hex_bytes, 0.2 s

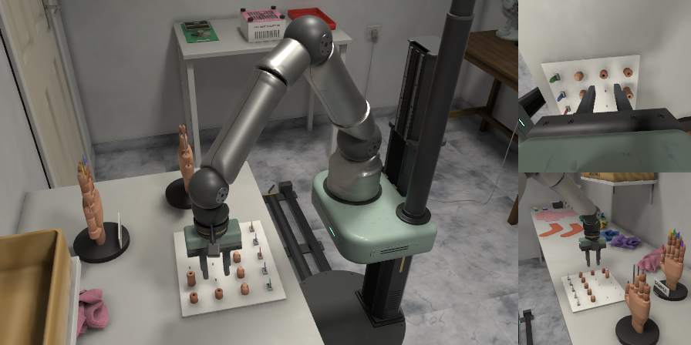R -95 764 719, 1 100 0, -98 1 -22, 34. Camera 841, 0 58 82, 100 0 0

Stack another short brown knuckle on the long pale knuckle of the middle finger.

88B7F48A7800800800B09
